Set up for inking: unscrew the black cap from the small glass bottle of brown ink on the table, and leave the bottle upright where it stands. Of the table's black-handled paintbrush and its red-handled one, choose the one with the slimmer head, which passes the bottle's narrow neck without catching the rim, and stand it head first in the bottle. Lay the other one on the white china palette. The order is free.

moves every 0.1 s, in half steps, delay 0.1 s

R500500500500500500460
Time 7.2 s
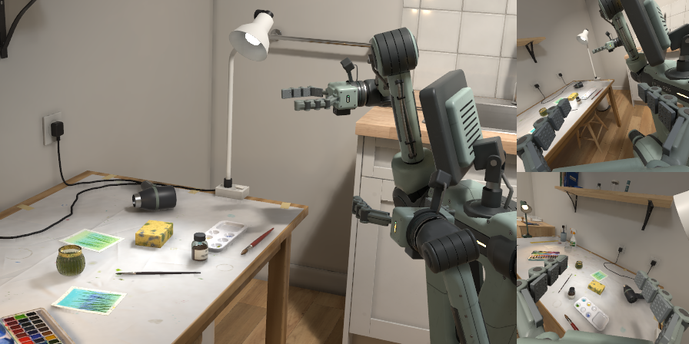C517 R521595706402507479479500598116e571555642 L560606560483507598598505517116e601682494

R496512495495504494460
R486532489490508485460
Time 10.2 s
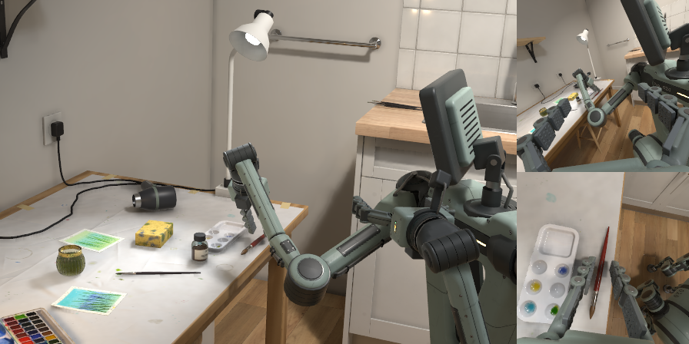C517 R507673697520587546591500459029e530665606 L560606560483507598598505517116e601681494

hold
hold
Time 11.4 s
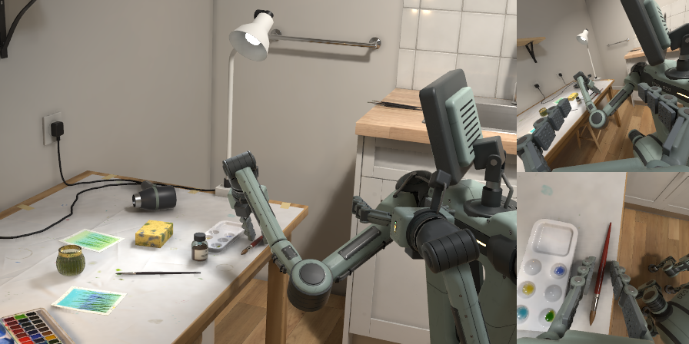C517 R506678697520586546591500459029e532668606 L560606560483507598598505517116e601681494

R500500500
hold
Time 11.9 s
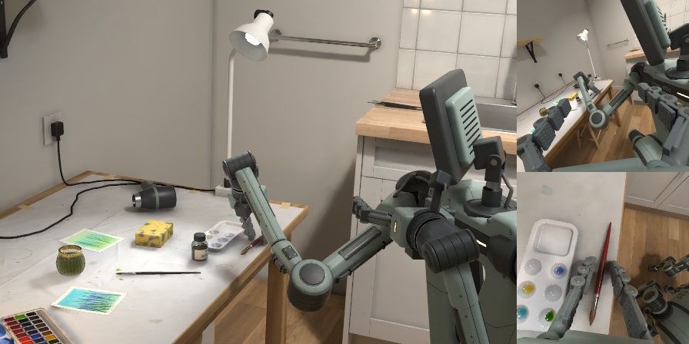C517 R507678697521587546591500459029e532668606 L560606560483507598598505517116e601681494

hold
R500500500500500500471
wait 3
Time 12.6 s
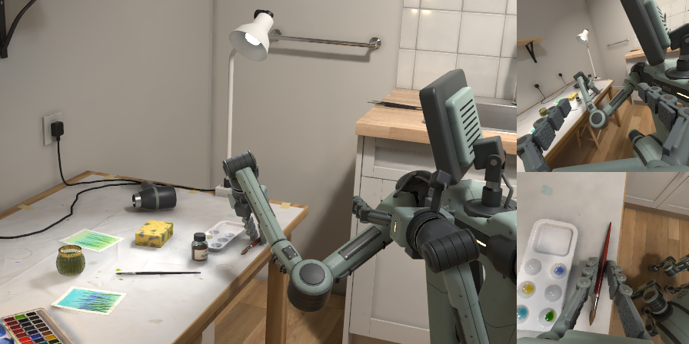C517 R507678697521587546591500459012e532668606 L560606560483507598598505517116e601681494

hold
hold
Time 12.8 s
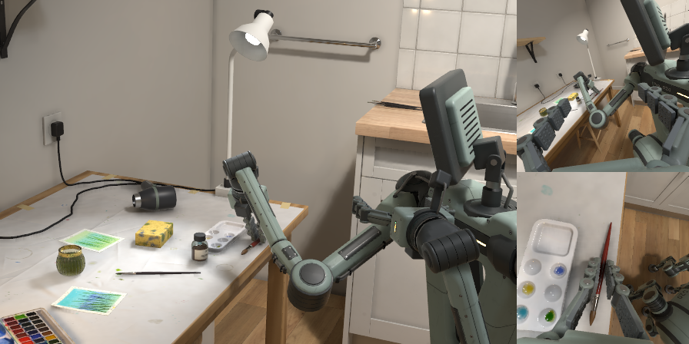C517 R507678697521587546591500459010e532668606 L560606560483507598598505517116e601681494

hold
hold
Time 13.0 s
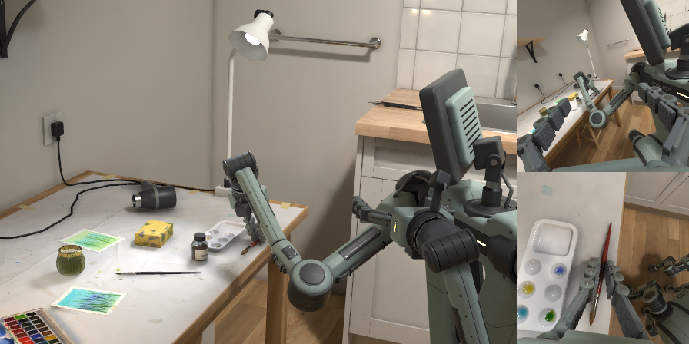C517 R507678697521587546591500459010e532668606 L560606560483507598598505517116e601681494

R492480502
R480458505
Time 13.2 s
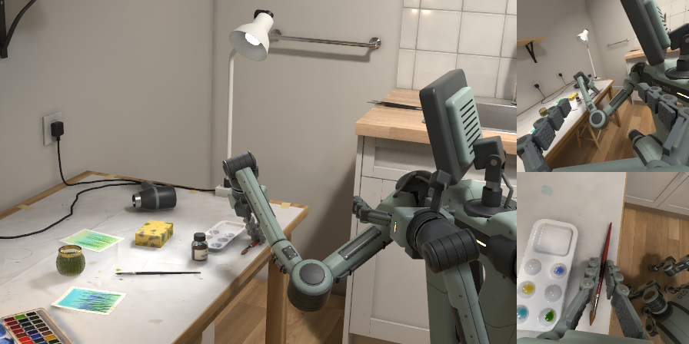C517 R506678697521587546591500459010e532668606 L560606560483507598598505517116e601681494

R458448509500498500500
R436454515500494500500
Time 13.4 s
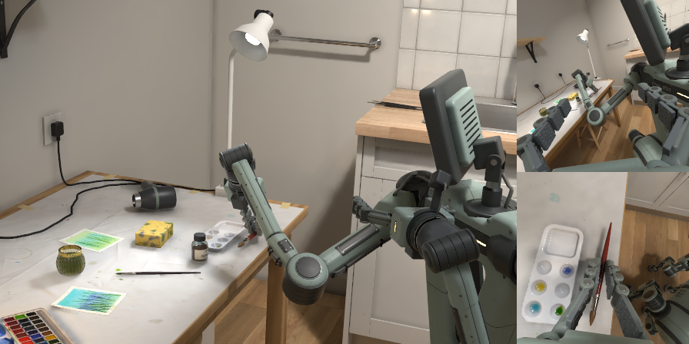C517 R502671698520587546591500460010e527663609 L560606560483507598598505517116e601681494

R423472519500494500500
R421492520501494502500
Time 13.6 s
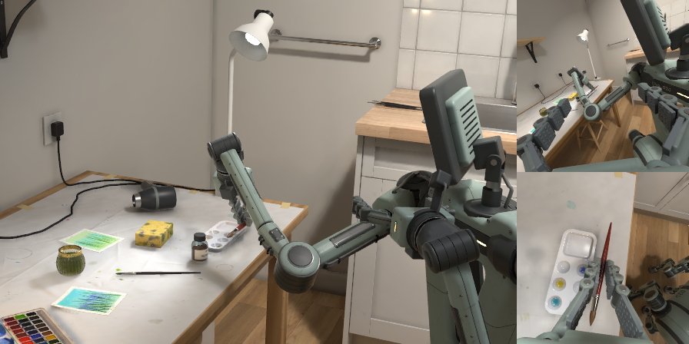C517 R493667700520586546592499461010e523659613 L560606560483507598598505517116e601681494

R439512516501494502500
R462524509
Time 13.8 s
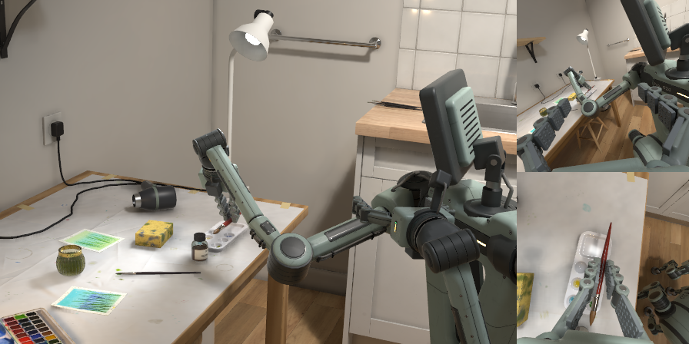C517 R486668702519586547593499463010e521658616 L560606560483507598598505517116e601681494

R482518504
hold
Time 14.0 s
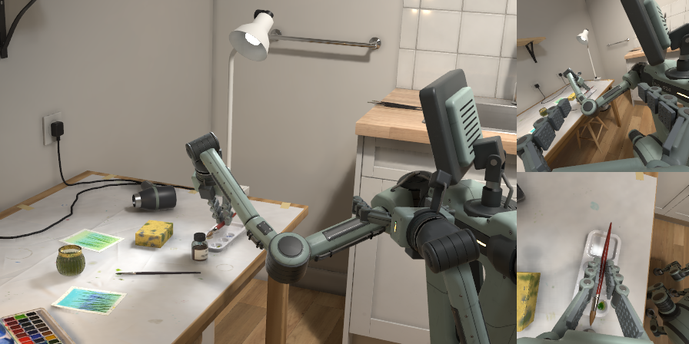C517 R484670702519586547593499464010e521658617 L560607560483507598598505517116e601681494

hold
hold
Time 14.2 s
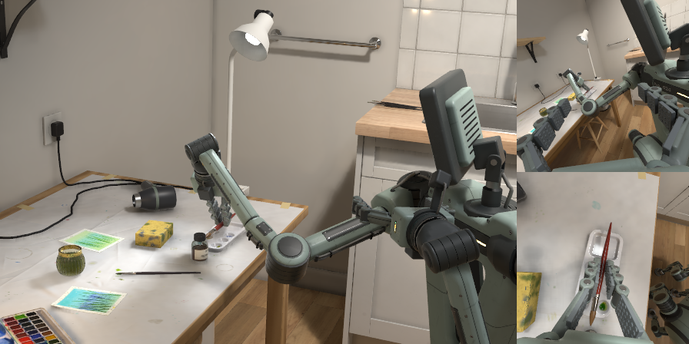C517 R484670702518586547593500464010e521659617 L560606560483507598598505517116e601681494

R501512502
R501522502
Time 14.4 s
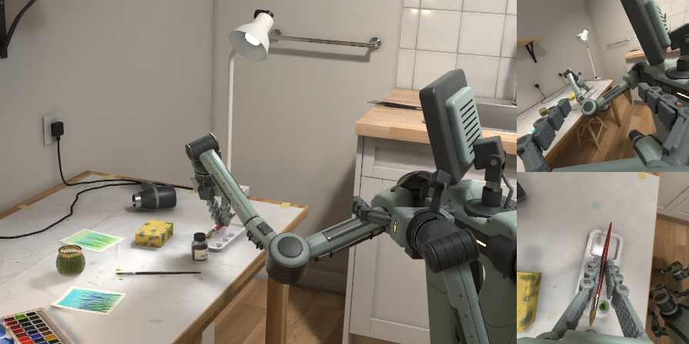C517 R484671703518586547593500464010e521659617 L560606560483507598598505517116e601681494

R501522502
R500516500500500500518
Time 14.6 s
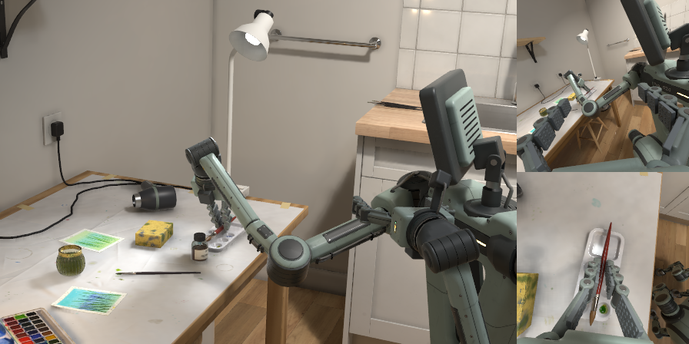C517 R484674703518586547593500464010e521660617 L560607560483507598598505517116e601681494

hold
hold
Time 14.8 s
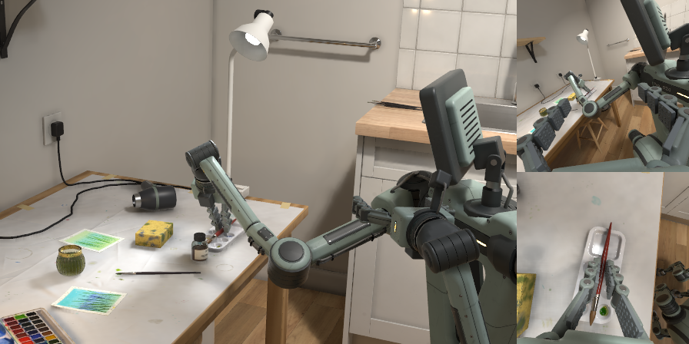C517 R484675703518586547593500464010e521661617 L560606560483507598598505517116e601681494

hold
hold
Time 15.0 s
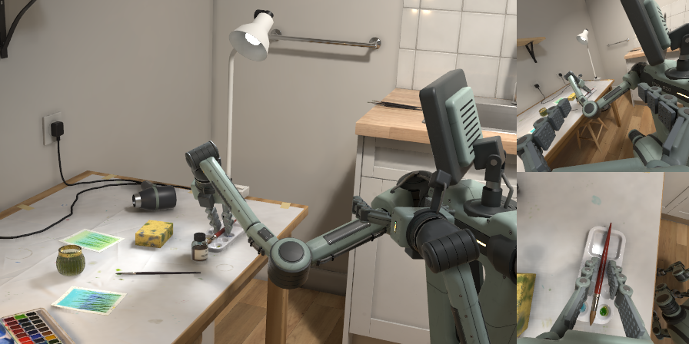C517 R484675703518586547593500464025e522661616 L560606560483507598598505517116e601681494

hold
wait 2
R498476496498508505518 L498524501497496499460
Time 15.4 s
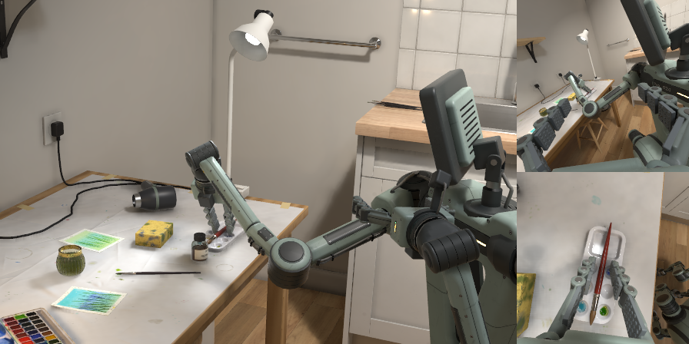C517 R484675703518586547593500464028e522661616 L560606560483507598598505517116e601681494

R497452493495520513500 L496554502494492496460
R494438483493540523500e485426496 L494582505491486495460
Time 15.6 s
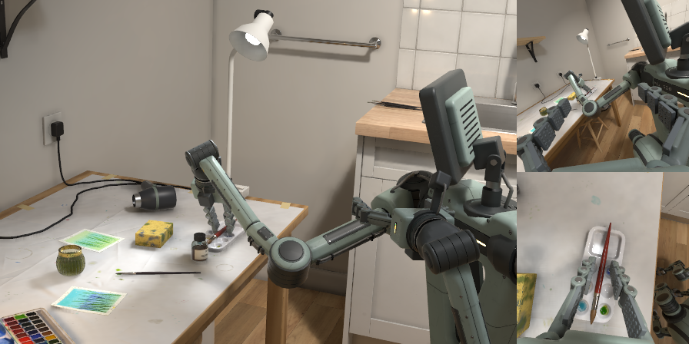C517 R484673703518587546592501462028e521660617 L560609560482508598598505518116e603683494

R492440475490556531500e490396485 L487600511490482494500
R488444461488562535500e499400483 L482608518488482493460
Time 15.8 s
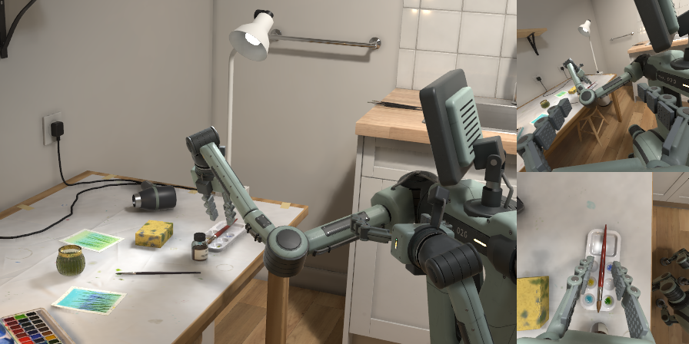C517 R483665700516590540582510444046e519646616 L559620561475512596597503525107e613691496

R485450454487566533500e505414487 L475608523487482491463
R480462445487568528500e512418483 L468604531487482491500
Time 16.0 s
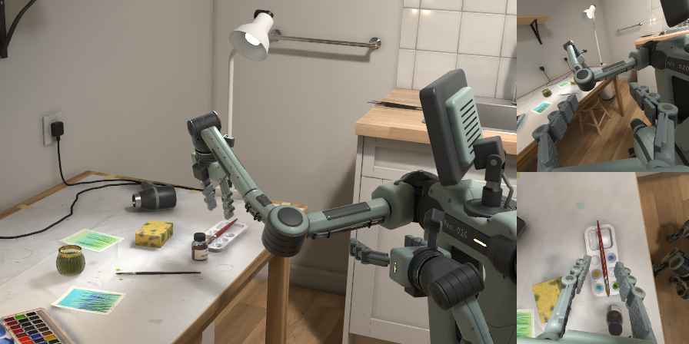C517 R481659696513594531564516425046e519636614 L557632563469517594595502531080e619697498

R480470439486570527500e517430481 L463600538488480493500
R478482435483570526500e518440482 L456592548488480493500
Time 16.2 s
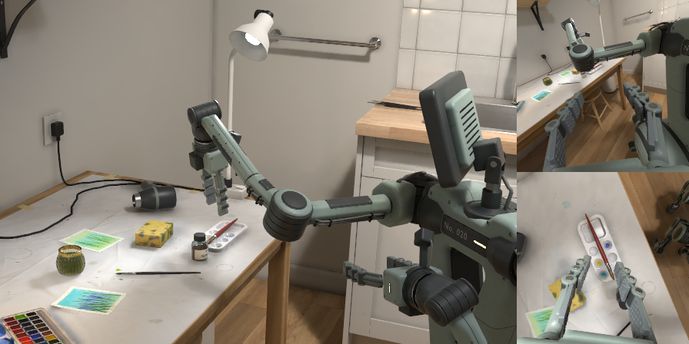C517 R479655689510597524541518410046e521628612 L553644567463522590593500538068e625700501

R477494433482570522500e521446483 L448588554488480493500
R478504435481568516500e521456483 L442576559488480493500
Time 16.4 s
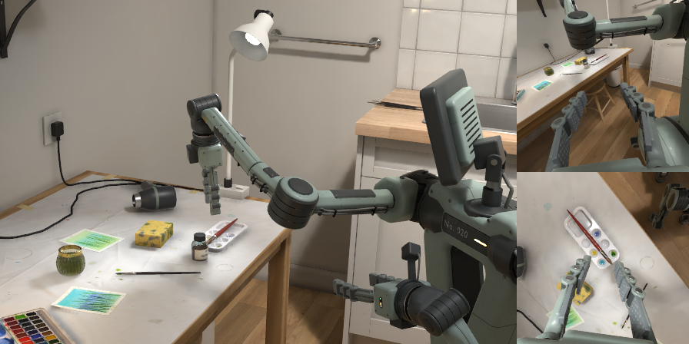C517 R477653682506599515514514402046e523622610 L547654572457527586589499545064e626703504

R481514438482564513500e515482486 L439566567488478493500e467520533
R484524452485550510500 L435552573488480494500e449518542
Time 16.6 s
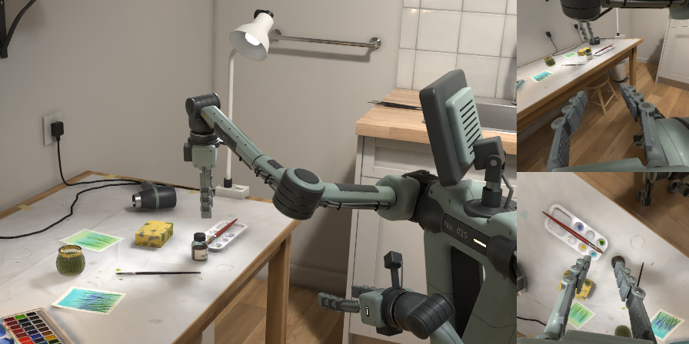C517 R474654675503600507488507401046e525620608 L541662579452532581586499551064e623705508

R489528468489534505500 L433542578492484497500e436516548
R495520485495516503500 L434528580495490498500e430514553
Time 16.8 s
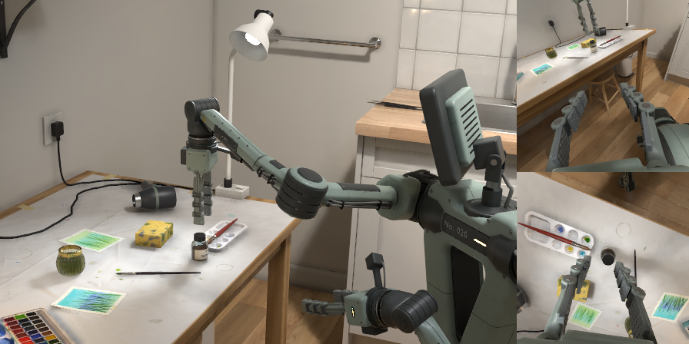C517 R473656671501600503474503404046e525620608 L536667585448535578583500556064e620707510

R497508495498504501500 L438518578
L450508562
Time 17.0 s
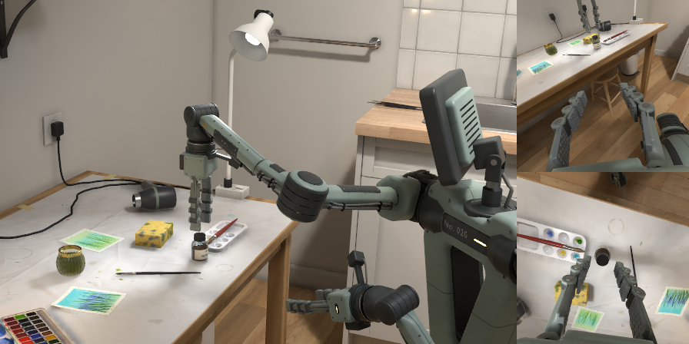C517 R472659669500600500467500406046e526621607 L527671597445537575580500559064e608709519

L467504542
L484500521
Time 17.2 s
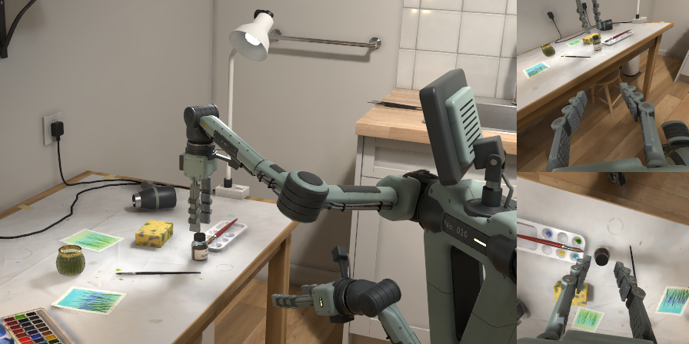C517 R472659669500600500467500406046e526621607 L522672603445538574580500559064e604709522

L495498507
hold
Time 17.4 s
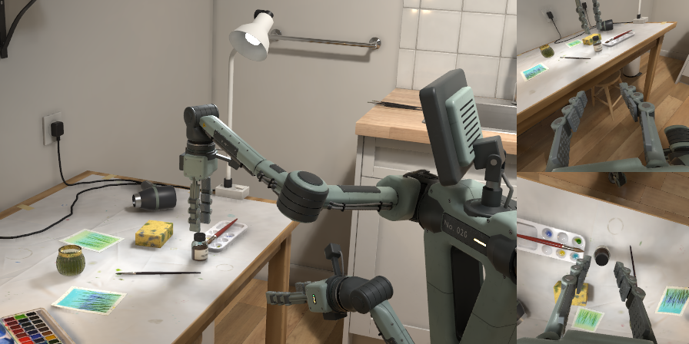C517 R472659669500600500467500406046e526621607 L521672604445538574580500560064e604708523

hold
Re504482500
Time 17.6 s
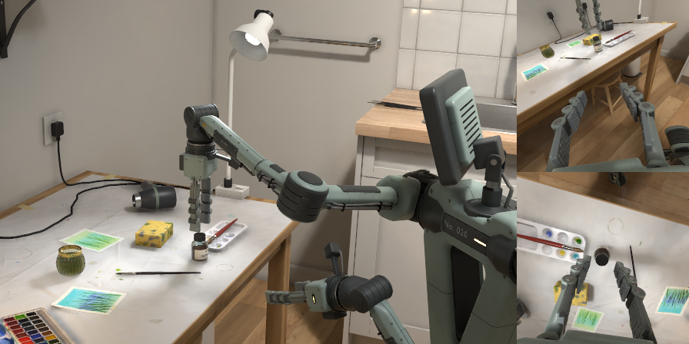C517 R472659669500600500467500406046e526621607 L521672604445538574580500560064e603708523

Re514454498
R500498500e521436499
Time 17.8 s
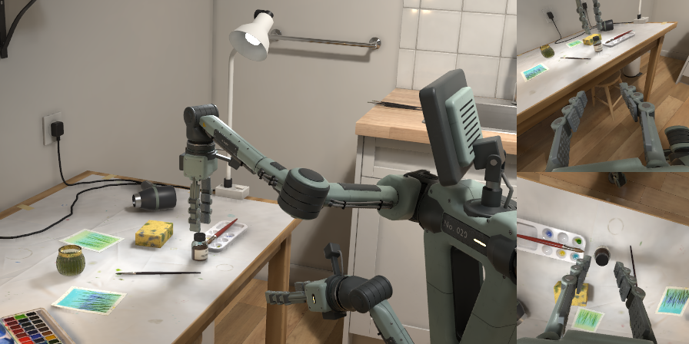C517 R472659669500600500467500406046e526620607 L521672604445538574580500560064e603709523

Re524430504
Re524432508
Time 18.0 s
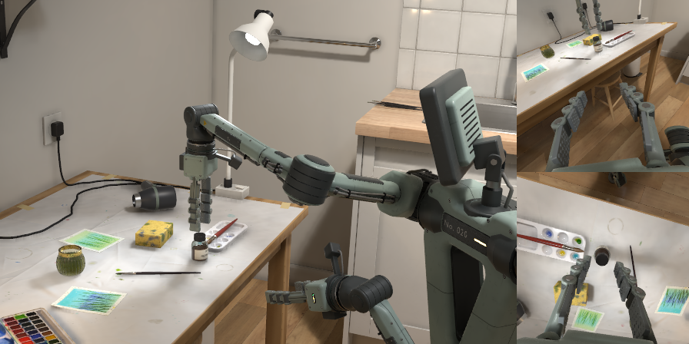C517 R472659669500600500467500406046e530609607 L521672604445537574580500560064e603709523

Re524432513
Re524434517
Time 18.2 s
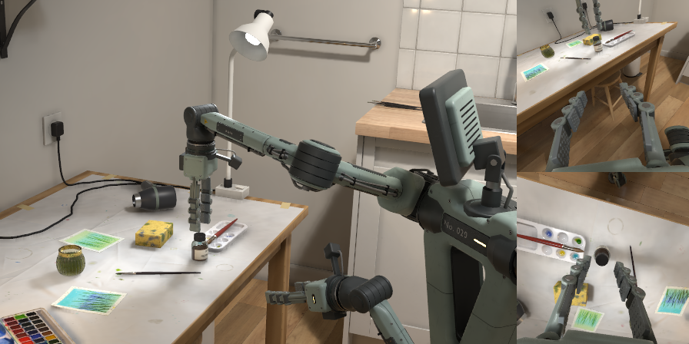C517 R472659669500600500467500406046e531605608 L521672604445537574580500560064e603709523

Re525436524
Re520446524
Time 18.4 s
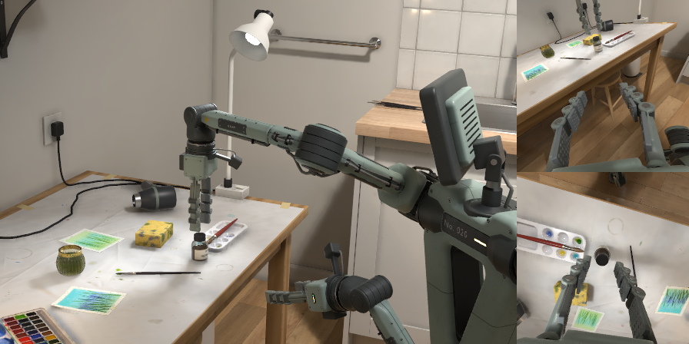C517 R472659669500600500467500406046e533598610 L521672604445537574580500560064e604708523

hold
hold
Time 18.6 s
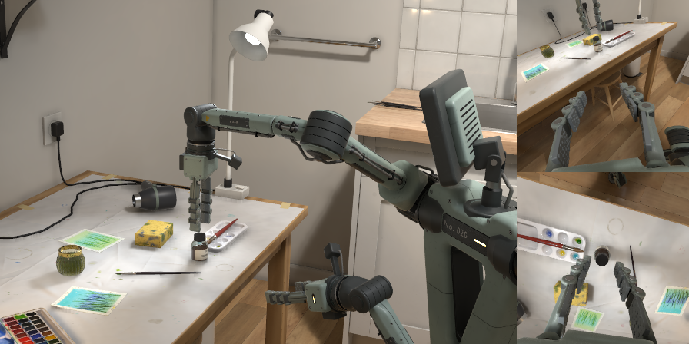C517 R472658669500600500467500406046e536592612 L521672604445537574580500560064e603709523

hold
R499518503 L485500520
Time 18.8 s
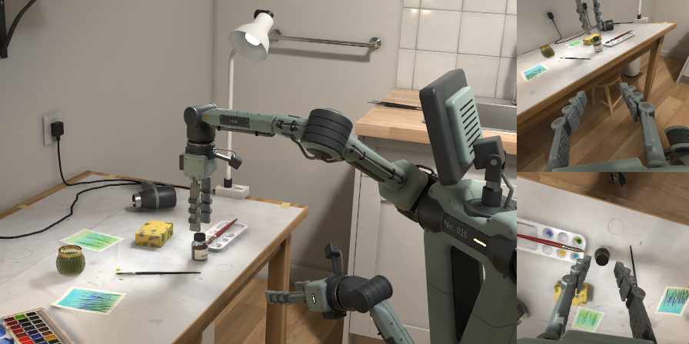C517 R472659669500600500467500406046e536591613 L521672604445537574580500560064e603708523

R499536503 L467500542
R499540503e494508501 L451500565
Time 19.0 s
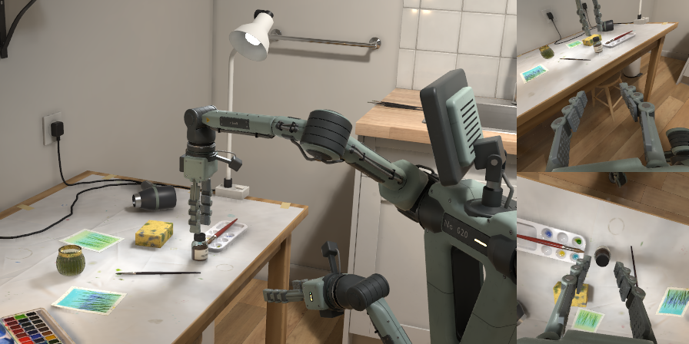C517 R472661669500600500467500406046e536592613 L518672608445537574580500560064e602708524

R500530500 L440498579
R500516500 L436498588
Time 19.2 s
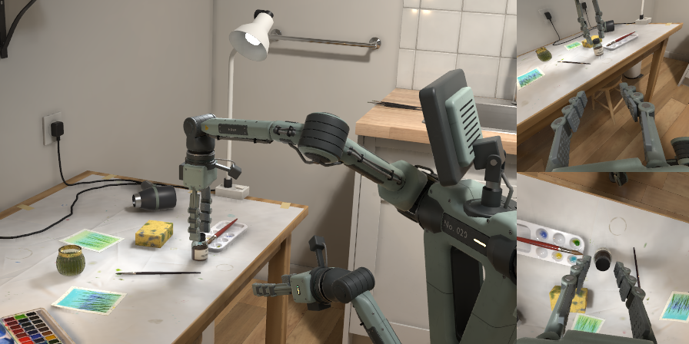C517 R472665669500600500467500406046e535593613 L512672615445538575580500559064e596708529

R500506500 L432500590e442484574
L432498590
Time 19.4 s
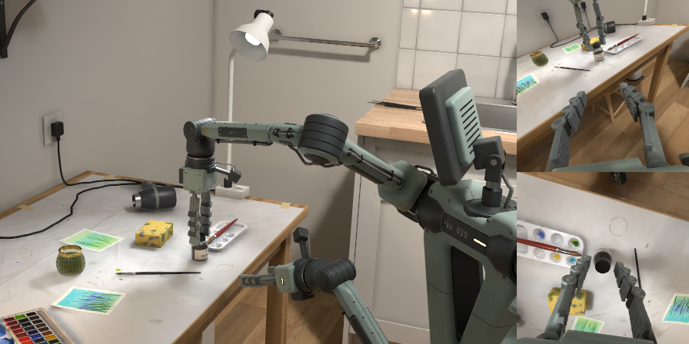C517 R472667669500600500467500406046e534593612 L505672625445538575581500559064e589706536

L433498592
L433500592
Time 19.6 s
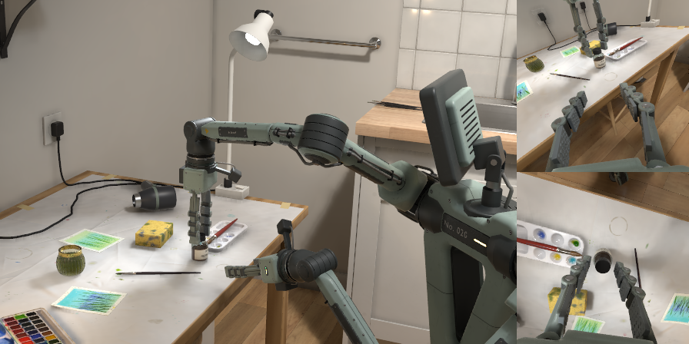C517 R472667669500600500467500406046e534593612 L497672635445538575581500559064e583703545

L433500592e445450546
L435504591e437432521
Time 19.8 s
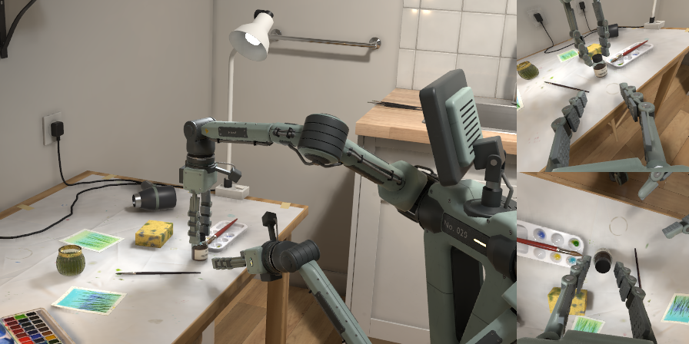C517 R472666669500600500467500406046e535593612 L490672646445538575581500559064e577699552

L437508586e439424516
L445516571e452432516
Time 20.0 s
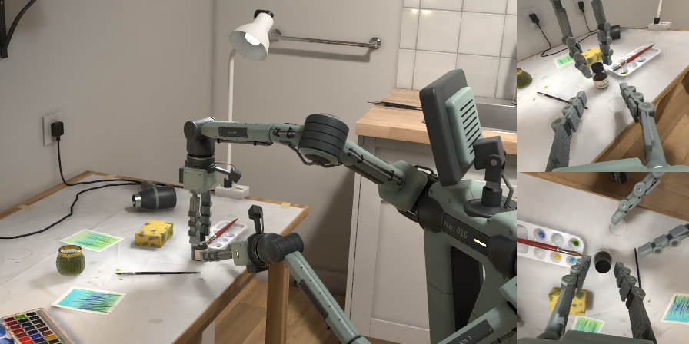C517 R472667669500600500467500406046e535593612 L483673656445538574581500559064e570692555

L455522555e465442515
L467520538e475458512
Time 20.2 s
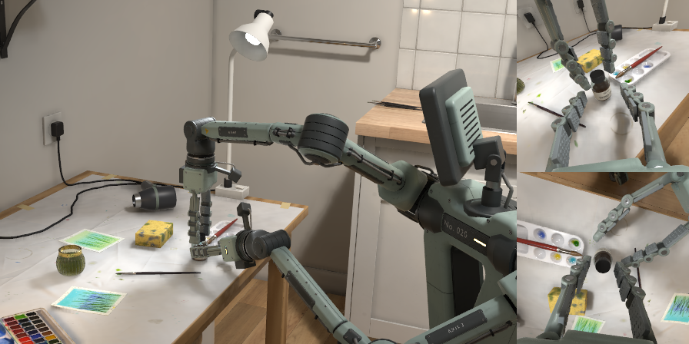C517 R472666669500600500467500406046e534593612 L476675664445538574580500559064e562681558

R500500500500500500460 L479514526502500499460e486476513
R500500500500500500460 L489508514502500499460e495492509
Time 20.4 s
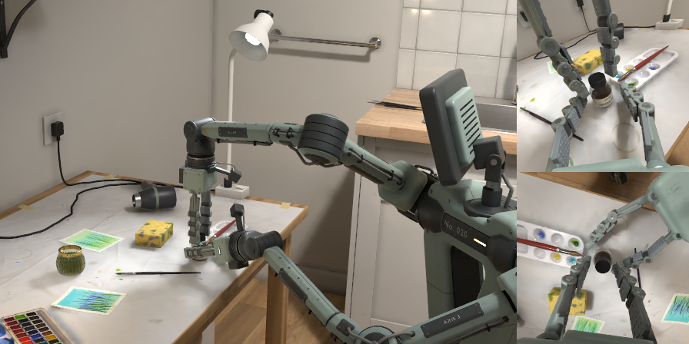C517 R472667669500600500467500406046e534593612 L474677667445538574580500559064e561679559

R500500500500500500460 L497500504501498502460
R500500500500500500460
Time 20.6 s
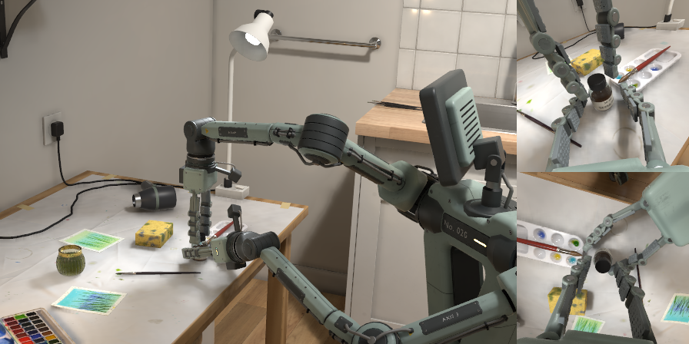C517 R472667669500600500467500406041e535593612 L473678668445537575580500560064e560677560

R500498500500500500465 L500500500500500500500
L498500501500500500460
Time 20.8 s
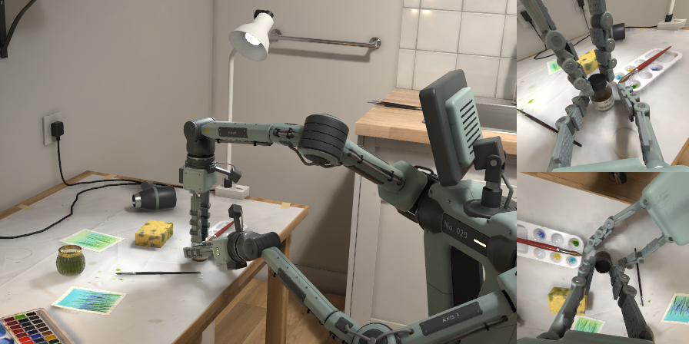C517 R472667669500600500467500406027e535594612 L473677668444537574580500560050e560678560

R500500500 L500500500500500500460
L503500501500502500490
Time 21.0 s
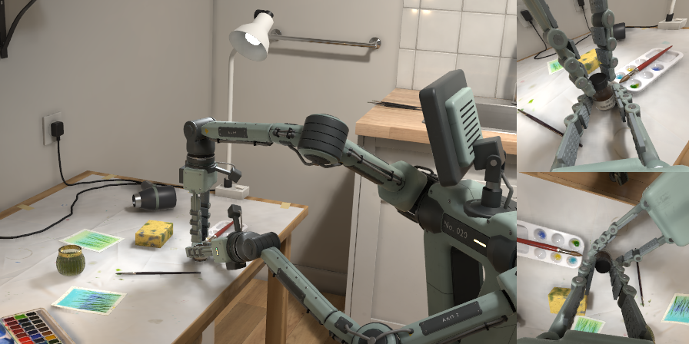C517 R472666669500600501467501406026e535594612 L473677668444537574580500560038e560678560

L501500502500502500490
L501500502500500500490
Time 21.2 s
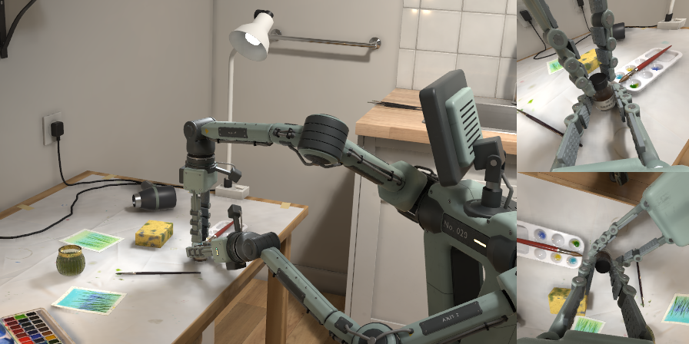C517 R472667669500600501466501406026e534594612 L473678668445537574580500560037e560678560

hold
hold
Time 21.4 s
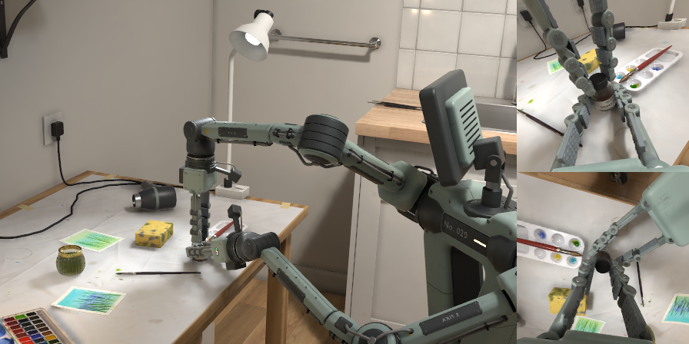C517 R472667669500600501467501406026e534594612 L473678668444537574580500560037e560678560

hold
hold
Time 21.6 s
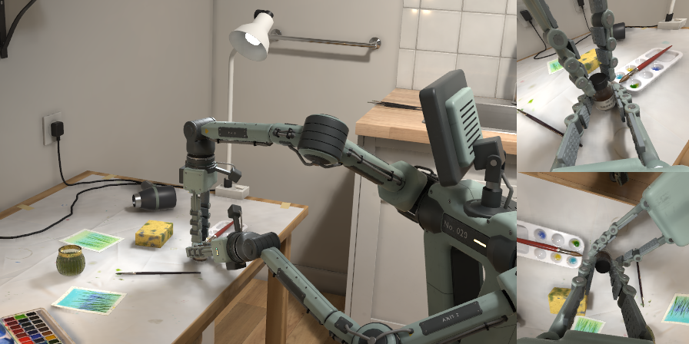C517 R472667669500600501467501406026e534594612 L473678668444537574580500560037e560678560

hold
R499498498498458501500
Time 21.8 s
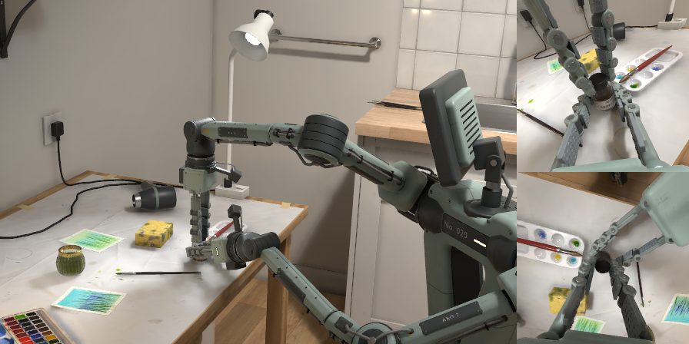C517 R472667669500600501467501406026e534594612 L473678668444537574580500560037e560678560

R499498498498416501500e507474514
R500500500498400501500
